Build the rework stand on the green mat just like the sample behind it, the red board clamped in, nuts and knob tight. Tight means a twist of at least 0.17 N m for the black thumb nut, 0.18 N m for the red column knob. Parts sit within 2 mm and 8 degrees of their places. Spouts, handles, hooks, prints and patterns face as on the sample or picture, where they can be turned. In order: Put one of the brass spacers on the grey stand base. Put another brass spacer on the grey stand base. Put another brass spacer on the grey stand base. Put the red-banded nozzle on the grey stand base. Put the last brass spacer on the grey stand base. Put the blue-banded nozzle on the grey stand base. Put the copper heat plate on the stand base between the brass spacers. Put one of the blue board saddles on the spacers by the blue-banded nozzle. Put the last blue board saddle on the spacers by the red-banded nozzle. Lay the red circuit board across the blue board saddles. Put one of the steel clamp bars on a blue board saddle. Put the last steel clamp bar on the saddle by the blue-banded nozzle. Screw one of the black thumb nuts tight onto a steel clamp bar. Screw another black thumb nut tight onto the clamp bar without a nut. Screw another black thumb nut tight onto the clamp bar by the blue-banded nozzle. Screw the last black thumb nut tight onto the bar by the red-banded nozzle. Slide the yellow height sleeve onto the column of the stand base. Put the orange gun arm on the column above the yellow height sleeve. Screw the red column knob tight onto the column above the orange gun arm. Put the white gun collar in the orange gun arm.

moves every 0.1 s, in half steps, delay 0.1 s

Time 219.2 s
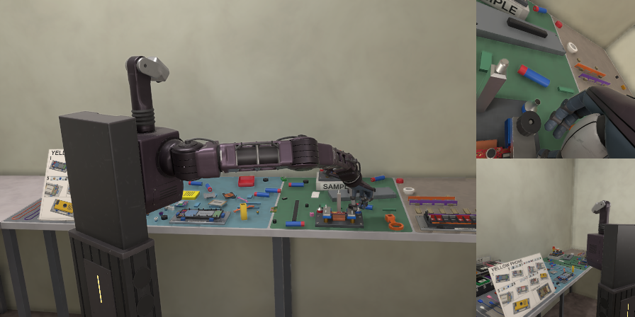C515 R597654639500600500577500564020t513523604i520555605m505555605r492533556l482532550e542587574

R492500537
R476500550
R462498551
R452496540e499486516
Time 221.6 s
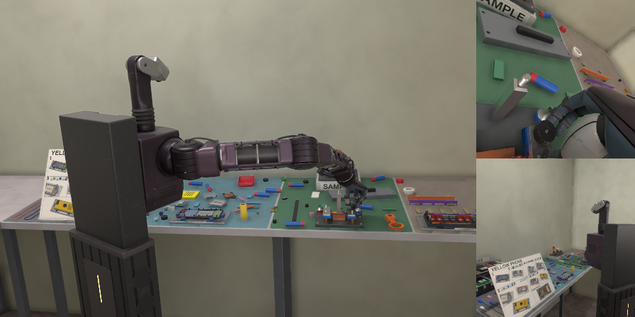C515 R595654640500600500577500564021t513523605i520558606m505556605r492533556l482532550e542587573

R501498533i500498500
R481498550m500501500
R463498552i500501500m500501500
R452498540t504502500
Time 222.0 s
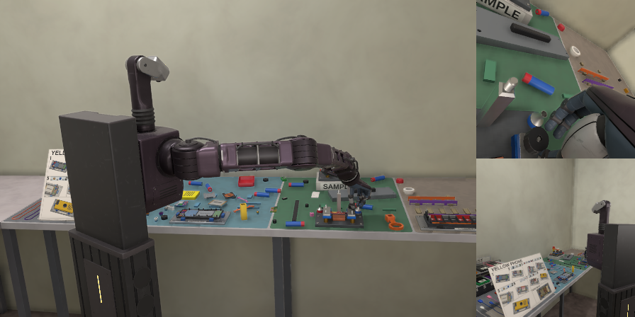C515 R595654646500600500577500563023t506519604i520555605m505555605r492533556l482532550e541587579

R455496526t509508500
R474498494e500486483
R493498466t501501500e502488467
R516498450e501496463
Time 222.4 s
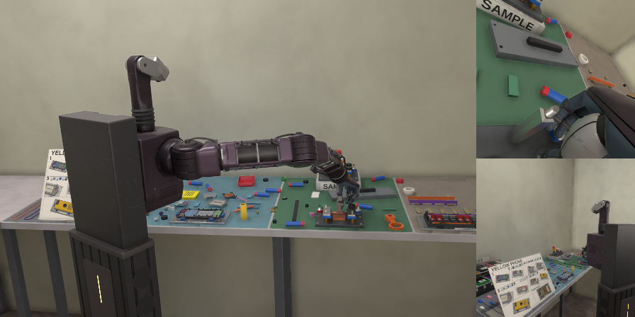C515 R588654649500600500577500564019t514524605i520556605m505556605r492533556l482532550e541585577

R534500447t499499500
R543502453m499492498
R540502470m499491498
R521498502i498493499m500498500
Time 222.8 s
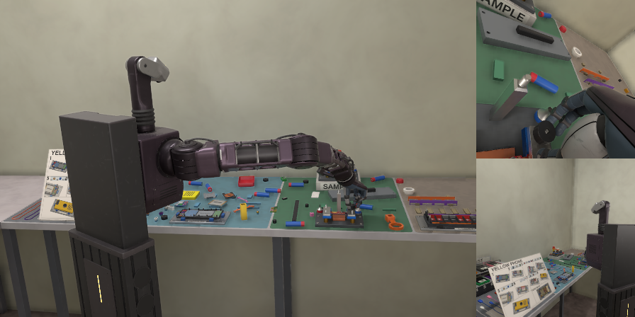C515 R595654641500600500577500564021t513523605i521558606m505556605r492533556l482532550e542587574

R501498533i499498500
R479498551
R462498551m500501500
R452498540
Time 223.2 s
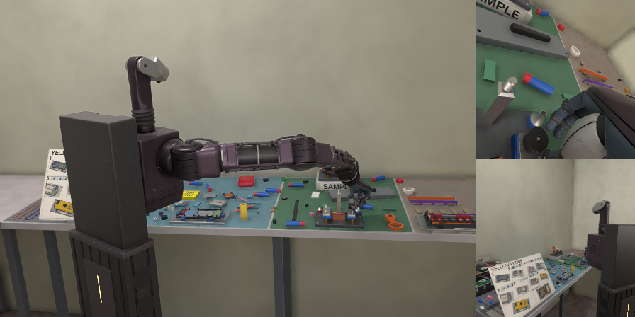C515 R595654646500600500577500563023t506519605i519555605m505555605r492533556l482532550e541587579

R453498527t509507500e498486501
R473498497e501488484
R494498467t501502500e502490467
R516498450
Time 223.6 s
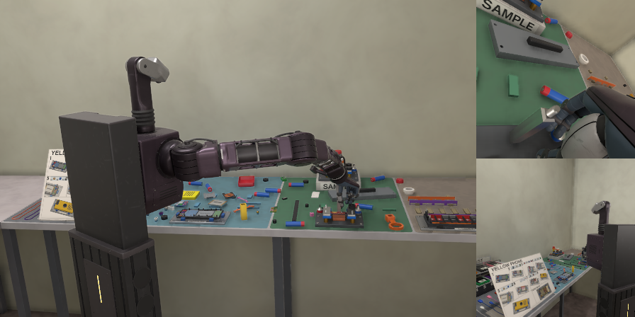C515 R588654649500600500577500564019t513523605i519555605m505555605r492533556l482532550e541585577

R533498446t499500500
R543502453m498493498
R541502467i499495499m499491498
R523498484i499493499m500498500
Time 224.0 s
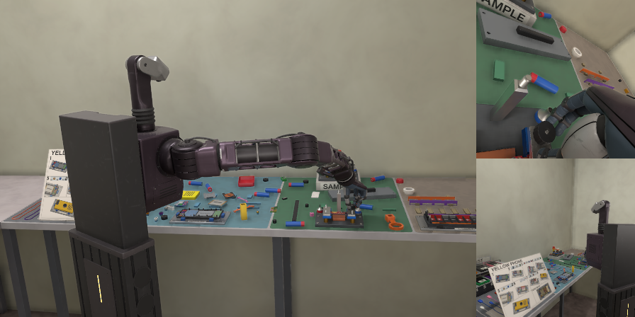C515 R595654641500600500577500564021t513524605i520558606m505556605r492533556l482532550e542586574

Rt500499500i500499500
hold
Rm500501500
R497500502
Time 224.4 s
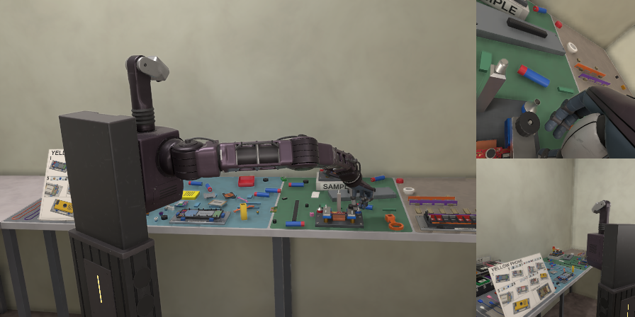C515 R597654640500600500577500564019t512523605i520555605m505555606r492533556l482532550e542587574

R497500517
R492498535
R476498550
R462498551
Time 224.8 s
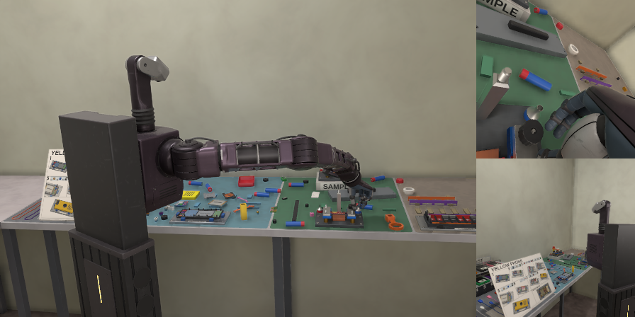C515 R596654644500600500577500563020t512522605i520555605m505556605r492533556l482532550e541587579

R454496542e497486517
R453496527t511507500
R472498495
R493500466t501502500e503506459
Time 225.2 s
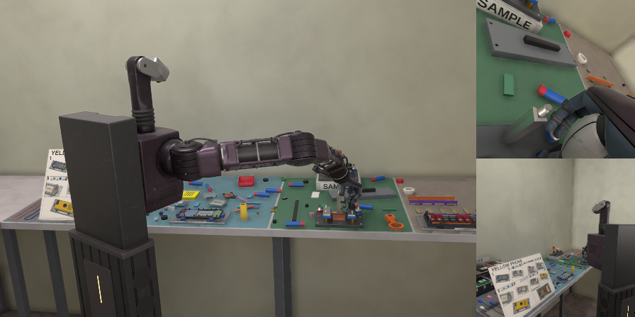C515 R588654651500600500577500564020t513523605i520555605m505556605r492533556l482532550e541584579

R518498449t499500500
R534498447
R546502451m498494498
R542502466m498490497
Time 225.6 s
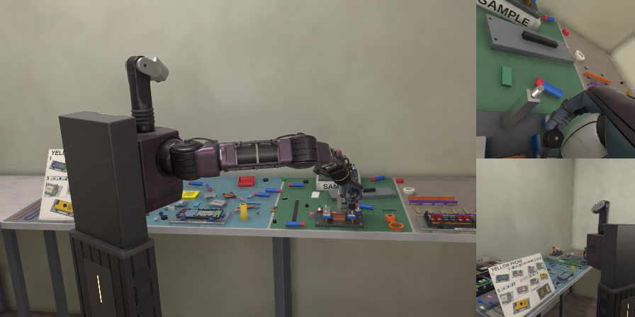C515 R592654643500600501577500564025t513523605i522561607m506560607r492533556l482532550e542587573

R523498501i498493499m499497499
R501498533i500498499
R479498551m500501501
R463498552i500501500
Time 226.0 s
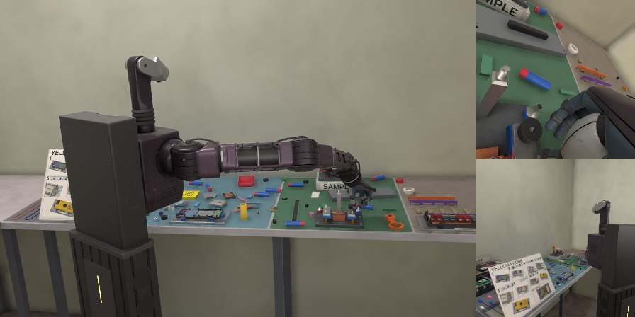C515 R596654644500600500577500564019t512523605i520555605m505554605r492533556l482532550e541588578

R454496542
R453496527t510507500
R472500495t506506499e500486483
R494500467t501502500
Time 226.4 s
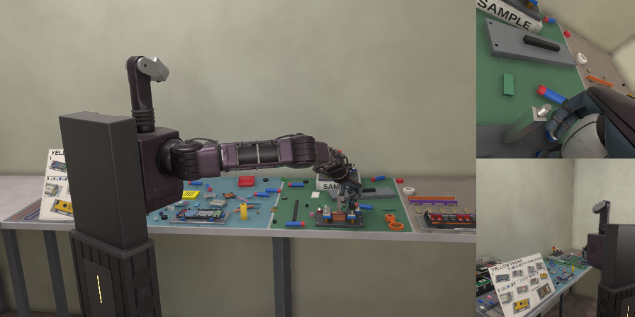C515 R588654651500600500577500564020t513523605i520556605m505555606r492533556l482532550e541586579

R516498450t499500500
R533498446m500499499
R545502452t499499500m499493497
R542502466i499496499m499491497
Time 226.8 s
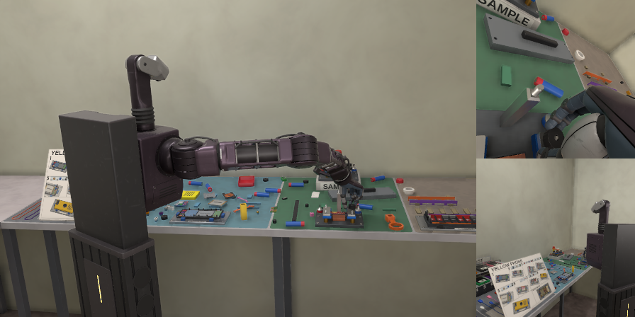C515 R592654643500600501577500564024t513524605i522562606m505560606r492533556l482532550e542586573

R523498484i499493499m500497499
Ri500498500m500500501
Rm500501501
Ri500501500
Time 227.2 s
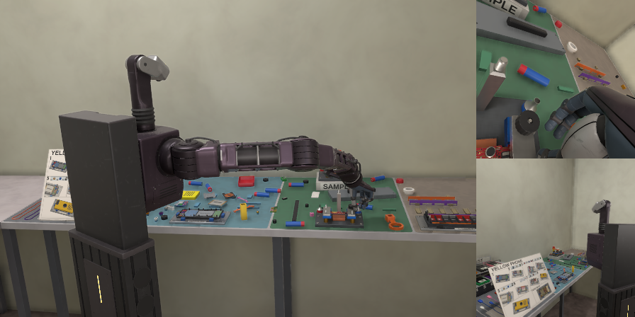C515 R597654639500600500577500564019t513523605i520555605m505555605r492533556l482532550e542587573

R498498501t500496500i500505500m500505500
R495498503500498500500
R491498508500494500500
R487498514499490498500
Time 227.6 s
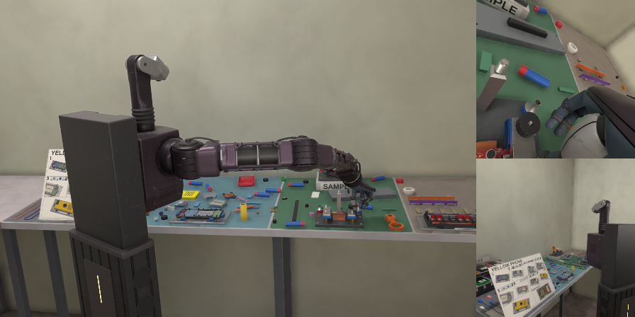C515 R597654640500600500577500564027t512520605i520559605m505560605r492533556l482532550e542587574

R485498520499486498500t500499500
R480500524500484500500
R480500524500482500500
R486498515500468500500
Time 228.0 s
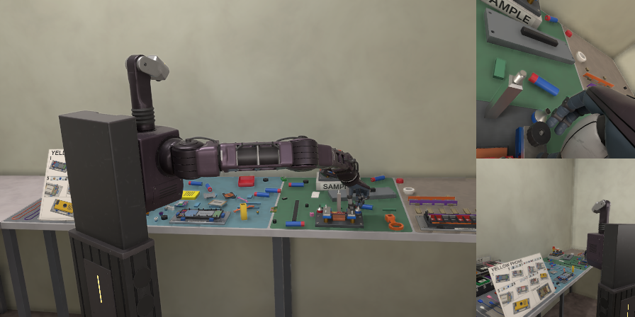C515 R594654644500600500569500572029t512519605i520560605m505560605r492533556l482532550e541588576

R493498505500452500500
R497500499500444500500
R497498499500446500500
R497498499502464499500
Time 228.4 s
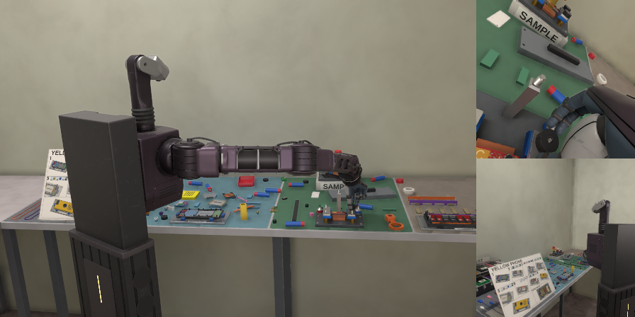C515 R593654646500600499542501591029t512519605i520560605m505560605r492533556l482532550e541594578

hold
hold
R497498499
Rt500506500i500495500m500495500
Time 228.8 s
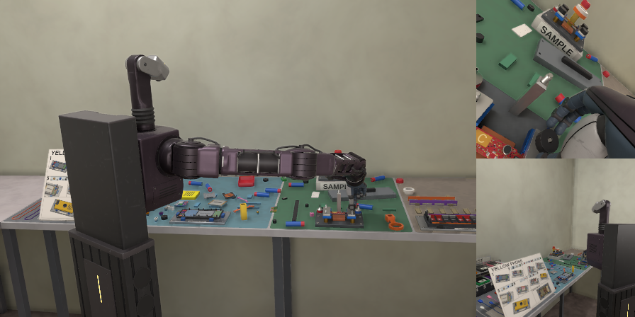C515 R593654646500600500532500595029t513519605i520560605m505560605r492533556l482532550e541595578

hold
Ri500494500m500495500
R499498498t500502499i500499499m500499499
Rt501508498i499497499m500497499r500501499l500501499
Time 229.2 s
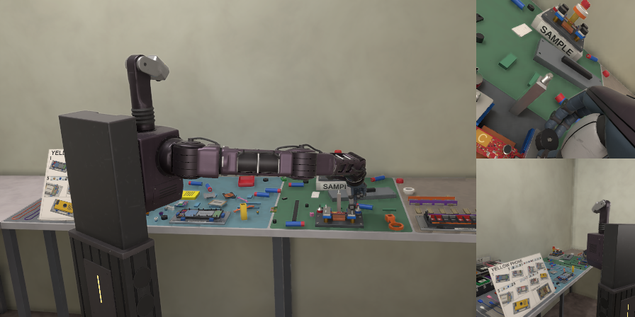C515 R593654645500600500532500595021t513522605i520556606m505555605r492533556l482532550e541595578

R497500499500504500500t501515496i499493498m500495498r500500497l500500498
R497498499500508500500t501518494i499491497m500493497
R497498499500512500500r500500497l501500498
R498498501500516500500t502511497i499493498m500495498l501500498
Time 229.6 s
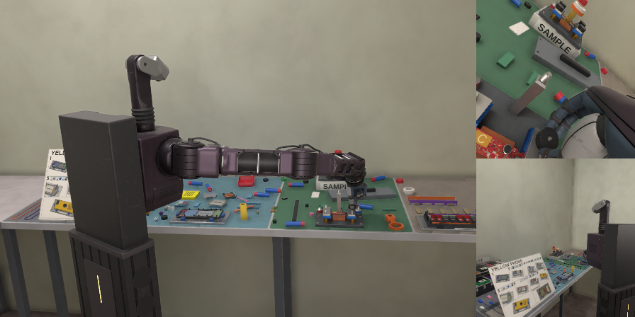C515 R593654645500600500537500593017t512525604i520555605m505554604r492534553l482533548e541594577

R497498499500520500500r500500498
R496498501500518500500r500500498l500500498e503484493
R497498499500512500500t503512497r500500498l500500498
hold
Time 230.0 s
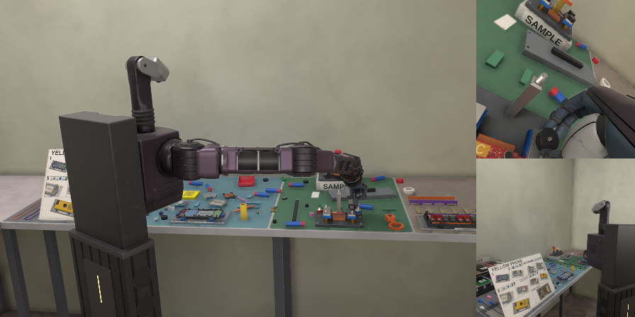C515 R593654645500600500547500588017t511524604i521555605m506554604r492534550l483533546e541592576

Rt504512497r500500498l500500498
Rt505514496i498493498l500501498
R497498499500502500500t505516495i498491498m499493498r500501498
R497498499500516500500t505517495
R497498499499530498500l500501499
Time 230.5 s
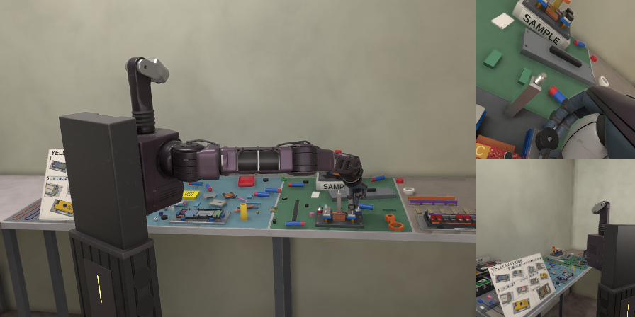C515 R593654645500600500549500587017t511524604i520555605m505553604r492534548l482534543e541591576

R497498499499536498500t506517495r499501499
R497498499500538500500
R497498499500540500500
R497498499500540500500
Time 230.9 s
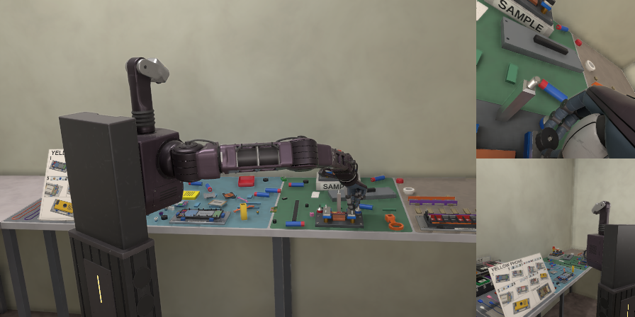C515 R593654645500600500570500572016t509525604i521555605m505553605r491535547l482535543e541587576

R497498499500540500500t509516495i498490497m500494497r500501500l500501500
R497498499500536500500
R497498499500524500500t511515495
hold
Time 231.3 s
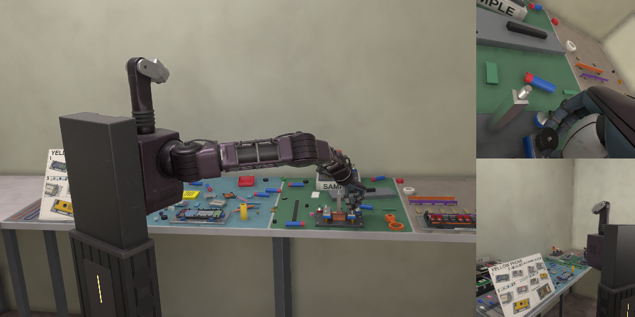C515 R593654645500600500586500551016t509525604i521555605m505553604r492536547l482535543e541585578

hold
Ri497489496m500498499
R495498503500504500500
R495498506500516500500
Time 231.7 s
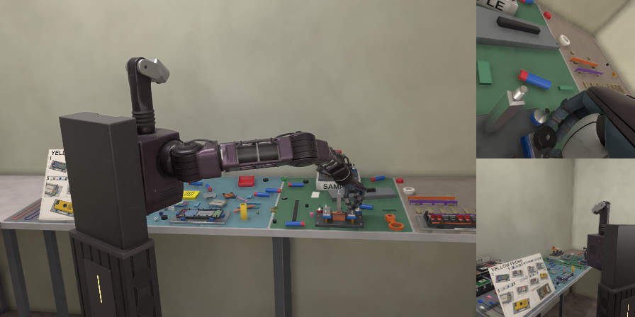C515 R593654644500600500587500549014t511526604i520555605m505550603r492536547l482536543e541585579

R495496506502530499500t510516495i498488496
R495496506502536499500
R496498505500538500500
R496498505500538500500
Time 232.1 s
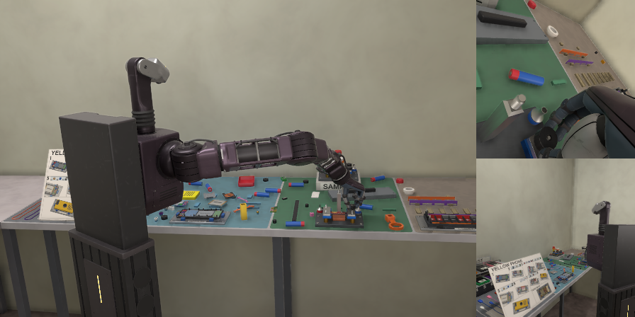C515 R593654645500600500595500530016t511525604i520555605m505551603r492536547l482536543e541585582

R495498503500536500500
R495498503500524500500
hold
Rt512517494m500495499
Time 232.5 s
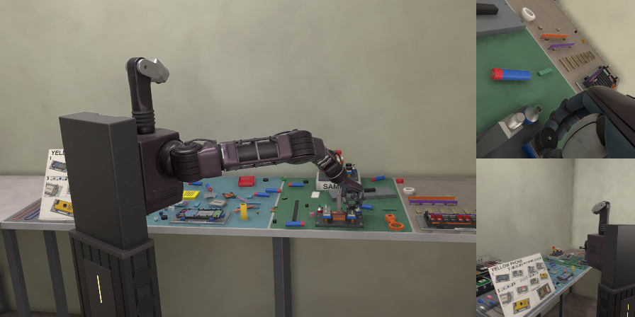C515 R593654645501600499599500510016t510525604i521554605m505552604r492536547l482536543e540585586

hold
R498498504501504502500
R498498504501516502500
R498498504500530500500
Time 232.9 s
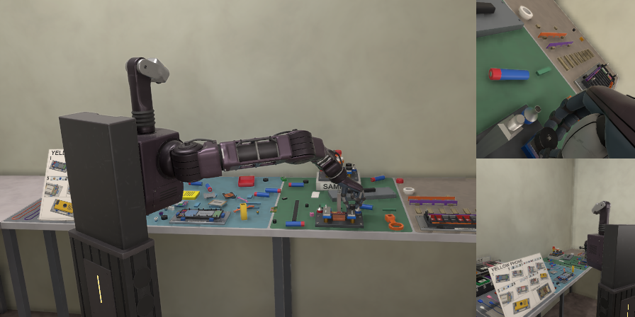C515 R593654645500600500600500508016t511524604i521554605m505552604r492536547l482536543e540585587

R496498505502536499500
R496498505502538499500
R497498507501540502500m500499499
R498498508501538502500t511516495
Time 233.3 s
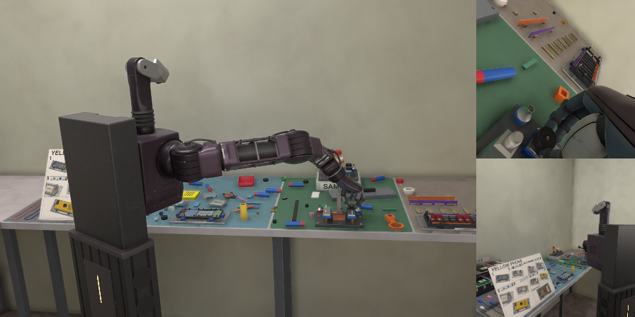C515 R593654644501600500598499482014t510525604i520554605m505549603r492536547l482536543e539587593

R498498508500524500500
hold
R497498507
hold
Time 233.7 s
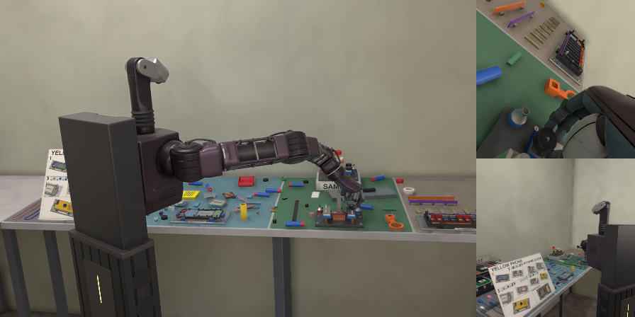C515 R592654644501600499595499468014t508525604i520554605m505550603r492536547l482536543e538588596

Rt510512497i498493498m500499500
Rt503504499i499497499m500499500
Rt500499500i500501500m500501500
R499498506t501497500i500503500m500503500
Rt501495500i500505500m500505500
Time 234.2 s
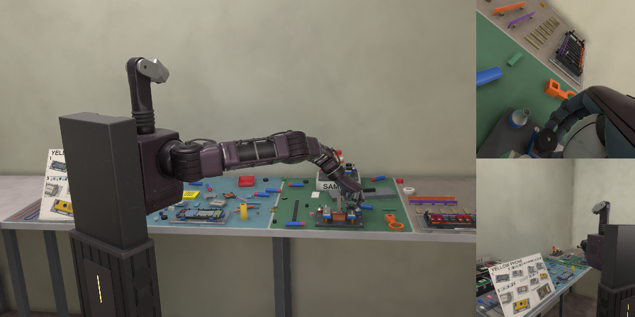C515 R593654645501600500595499468019t507522604i520555605m505552604r492536547l482536543e538588596

Rt504491500i500508500m500511500r500500503l500498502
Rt504492500m500512501r500499503l500499502
Rt504496500m500508501r500498506l500499504
Rm500502501r500499504l500499502
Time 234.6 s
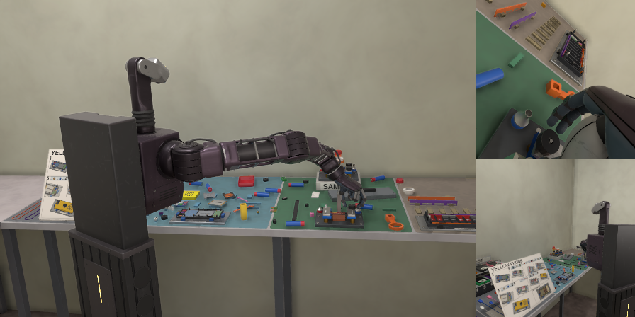C515 R593654645500600500595500469037t511514604i520563605m505564605r492535551l481534545e537588597

Rr500500503l501498503
Rr500500502l501499503
Rl501500503
hold
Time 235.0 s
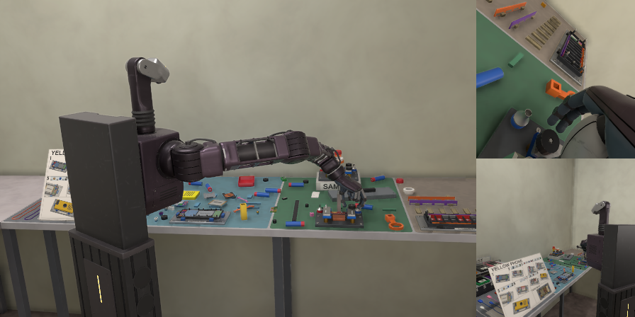C515 R593654645500600500595500468036t512514604i520563605m505564605r492534555l482533550e538588597

Rr500500501l500500501
R497496499
R497492499
R497486499
R497468499500498500500
R496446501500492500500
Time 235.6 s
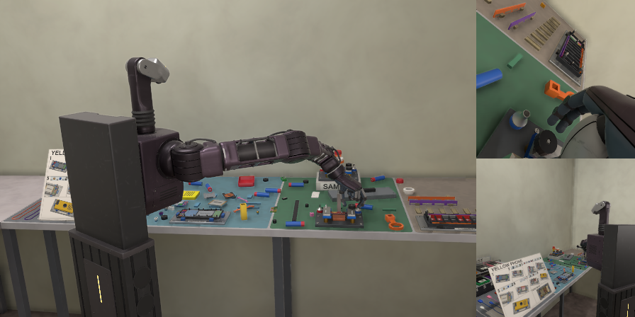C515 R593652645500600500595500469036t512514604i520563605m505564605r492534555l482533550e538586596

R491420508500482500500e503450476
R484408519500474500500
R465442548500470500500
R446488576500468500500
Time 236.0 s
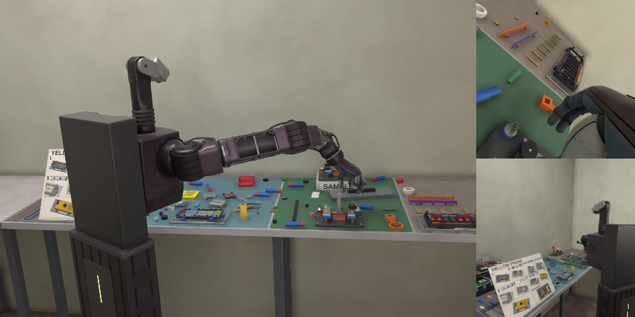C515 R591636648500600500598500482036t512514604i520563605m505564605r492534555l482533550e538577592

R439518591500468500500
R443524586500472500500e484512547
R450522568500476500500e485510542
R462516551500480500500e487506531
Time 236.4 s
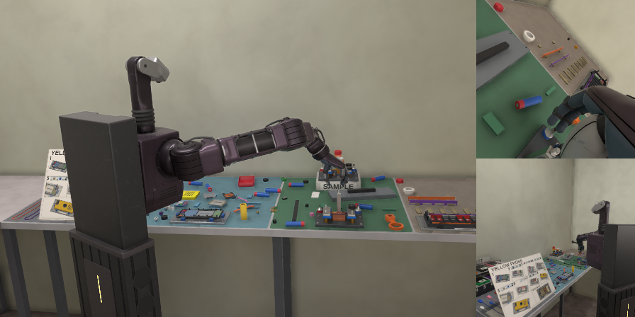C515 R579640666500600499600500504036t512514604i520563605m505564605r492534555l482533550e535579602

R478508528
hold
hold
hold
